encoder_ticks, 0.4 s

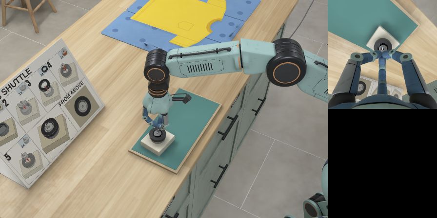R joints -47 54 45 -5 76 -67, 449 497 110, 0 0 -100, -44 90 0, 1, tips 0 -10 144, 7 4 143, -7 4 143. Torso joints 282. Base. Camera -265 991 1126, 55 -40 -74, -59 -81 0
1508,2663,2557,1987,2915,1281,1,0,-10,144,7,4,143,-7,4,143,282,0,0,2048

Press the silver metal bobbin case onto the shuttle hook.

1509,2669,2565,1986,2901,1403,15,0,-15,147,14,8,146,-14,8,146,282,0,0,2048
